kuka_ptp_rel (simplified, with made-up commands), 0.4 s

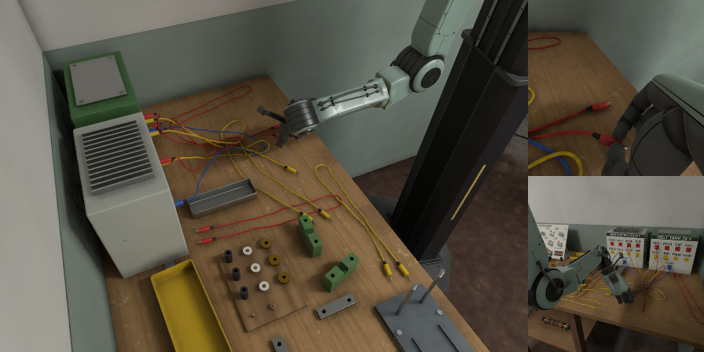R joints -16 1 87 -38 -106 142, 462 -50 21, 28 -19 -94, -56 -83 0, 0, tips 22 44 128, 25 68 131, 8 54 76, -13 52 67. Torso joints 808. Base. Camera 647 813 827, -10 -66 -74, -99 15 -1

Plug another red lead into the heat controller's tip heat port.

PTP_REL {A1 -0.70, A2 1.10, A3 -4.69, A4 1.79, A5 0.02, A6 6.27}
GRIP(0.5)
